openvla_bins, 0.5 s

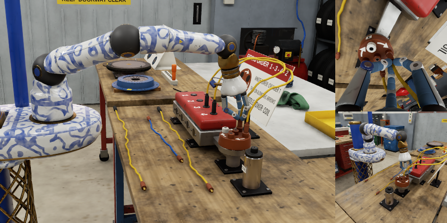R 246 17 1366, 24 90 35, 95 -30 13, 4, tips 0 -6 143, 8 9 145, -10 7 147. Base. Camera 1437, 2 -95 -31

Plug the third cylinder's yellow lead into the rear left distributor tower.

127 123 126 128 128 128 0 128 114 135 144 137 138 111 138 139 128 128 128
